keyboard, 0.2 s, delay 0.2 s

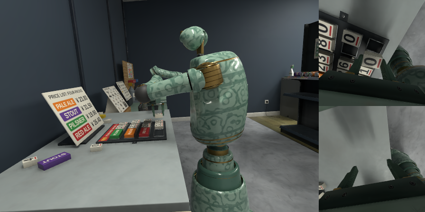R -31 189 1443, 0 100 0, 100 0 -1, 85. L -23 261 1142, 1 100 0, 99 -1 13, 49. Base. Camera 1188, -1 18 98, 100 7 0

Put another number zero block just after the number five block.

L> f3 w3 e1 x14
